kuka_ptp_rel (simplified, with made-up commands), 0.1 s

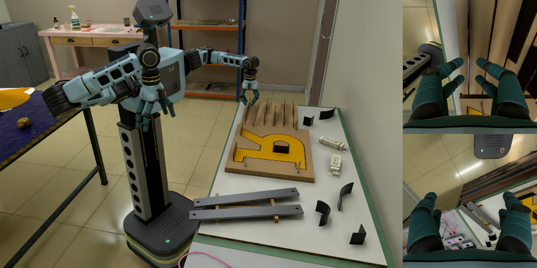R joints 128 73 -94 124 -61 110 146, 336 -269 326, 0 0 -100, 0 100 0, 112, tips 19 -66 131, 19 66 131, -19 66 131, -19 -66 131. L joints 111 121 -113 124 -101 92 29, 270 486 98, 0 -1 -100, 91 41 0, 21, tips 19 19 131, 19 -19 131, -19 -19 131, -19 19 131. Torso joints 697. Base. Camera 1043 -878 794, -55 67 -50, 78 62 -3

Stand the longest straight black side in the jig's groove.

L: PTP_REL {A1 -0.33, A2 -0.17, A3 -0.97, A4 -0.34, A5 -0.49, A6 -1.21, A7 0.02}
L: GRIP(12.4)
L: SET_thumb({thumb_x 0.0, thumb_y -2.5, thumb_z 0.0})
L: SET_index({index_x 0.0, index_y 2.6, index_z 0.0})
L: SET_middle({middle_x 0.0, middle_y 2.5, middle_z 0.0})
L: SET_ring({ring_x 0.0, ring_y -2.6, ring_z 0.0})
